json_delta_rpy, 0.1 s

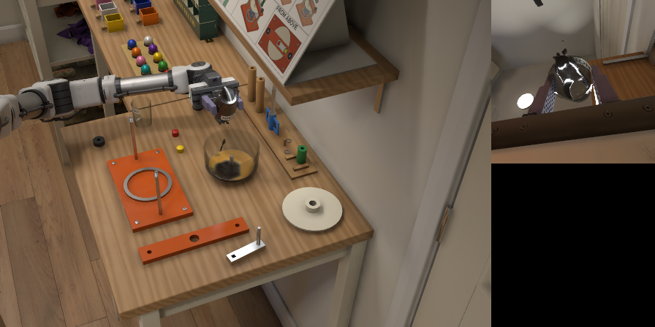R 758 -17 204, -7 -96 27, 100 -7 0, 50. Base. Camera 347 -1037 1028, 30 68 -67, 92 -40 2

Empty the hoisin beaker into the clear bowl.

{"arm": {"grip": 0.37}}
